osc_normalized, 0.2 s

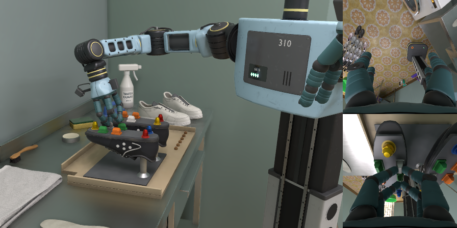R 393 -365 1081, -22 25 -94, -75 -67 0, 4, tips 18 -10 131, 19 11 130, -19 7 129, -19 -5 129. L 431 388 1312, 0 0 -100, 0 -100 0, 112, tips 19 66 131, 19 -66 131, -19 -66 131, -19 66 131. Base. Camera 850 578 1413, -56 -78 -28, -82 58 3

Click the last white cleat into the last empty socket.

[0.001, -0.001, 0.005, 0.000, 0.000, 0.000, 1.00, -0.001, -0.013, 0.005, 0.000, 0.023, 0.010, 0.000, 0.023, 0.009, 0.000, -0.026, 0.010, 0.000, -0.003, 0.001, 0.000, 0.000, 0.000, -1.00, 0.000, 0.000, 0.000, 0.000, 0.000, 0.000, 0.000, 0.000, 0.000, 0.000, 0.000, 0.000, 0.000, 0.000, 0.000]
